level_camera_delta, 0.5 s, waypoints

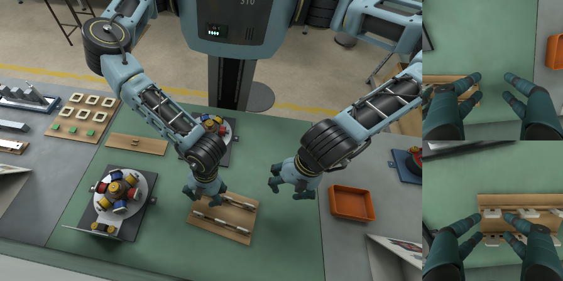R -17 596 185, -3 100 -9, 95 0 -33, 36, tips 18 -26 131, 19 26 131, -19 26 131, -19 -25 131. L 204 532 187, 0 100 0, 94 0 -33, 36, tips 18 26 131, 19 -26 131, -19 -26 131, -19 26 131. Base. Camera 647, 0 85 53, 100 0 0

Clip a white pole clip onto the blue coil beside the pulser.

R500509500500500500478t500504500i500495500m500492500r500507500 L500500500500500500499i500500500m500500500r500500500 B500500500
